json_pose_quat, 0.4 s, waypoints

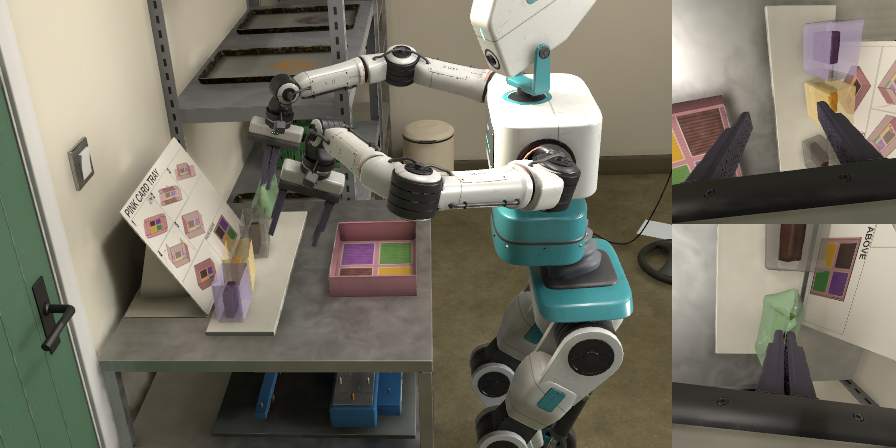R 692 -206 134, 28 0 -96, 96 1 28, 2. L 570 136 171, 36 -10 -93, 93 9 36, 84. Base. Camera 279 1680 1003, 11 -88 -46, -99 -9 -7
{"right": {"position": [0.692, -0.206, 0.134], "rotation": [0.101, 0.697, 0.703, 0.102], "gripper": 0.002}, "left": {"position": [0.570, 0.136, 0.171], "rotation": [0.171, 0.670, 0.717, 0.089], "gripper": 0.084}, "base": [0.000, 0.000, 0.000]}

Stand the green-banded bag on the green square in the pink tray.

{"right": {"position": [0.618, -0.198, 0.157], "rotation": [0.079, 0.700, 0.706, 0.079], "gripper": 0.000}, "left": {"position": [0.569, 0.136, 0.171]}}
